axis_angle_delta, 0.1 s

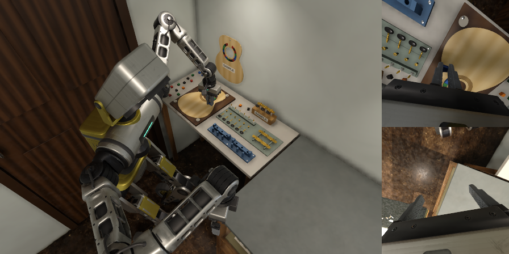R 428 -183 221, 0 0 -100, 0 100 0, 110. L 220 449 57, 3 -5 -100, -97 26 -4, 13. Base. Camera 476 -446 950, -26 60 -76, 95 31 -8

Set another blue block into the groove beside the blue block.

right position: 0.0 0.0 0.0
left position: -0.7 2.4 -0.7; rotation: -0.01 -0.06 -1.00 18.0; gripper: 0.0
base: 0.0 0.0 0.0
